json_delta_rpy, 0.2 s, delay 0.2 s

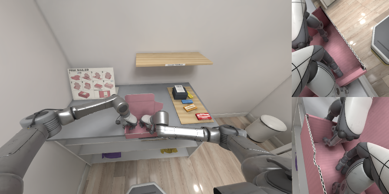R 516 -50 18, 0 1 -100, 74 68 1, 28, tips 15 31 133, 25 76 135, 7 75 135, -11 43 70. L 515 76 34, 1 42 -91, 2 91 42, 13, tips 15 -29 132, 17 -68 134, 7 -48 72, -11 -45 63. Base. Head -7 42. Camera 135 -10 682, 73 -9 -67, -12 -99 0

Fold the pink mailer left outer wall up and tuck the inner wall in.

{"right": {"grip": 0.31}, "left": {"position": {"x": 0.1, "y": 0.3, "z": -0.1}, "grip": 0.00, "thumb": {"thumb_x": 0.8, "thumb_y": -4.5, "thumb_z": -1.5}, "index": {"index_x": 0.4, "index_y": 2.0, "index_z": -0.8}, "middle": {"middle_x": 0.1, "middle_y": 0.1, "middle_z": -1.0}}}
